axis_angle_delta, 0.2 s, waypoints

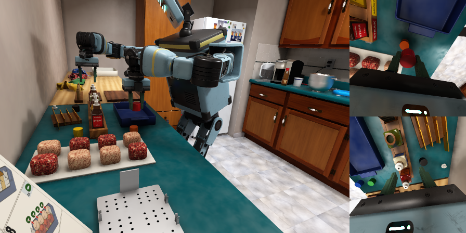R 543 -256 190, 1 -1 -100, 97 -26 2, 58. L 451 122 130, -1 -1 -100, -97 23 1, 36. Base. Camera 851 867 378, -61 -72 -32, -78 62 7

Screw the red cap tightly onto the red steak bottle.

right position: 0.0 -0.6 0.0; rotation: -1.00 -0.08 -0.03 0.5
left position: 5.1 -1.6 2.5; rotation: 0.00 -0.03 1.00 14.5; gripper: 3.0
base: 0.0 0.0 0.0
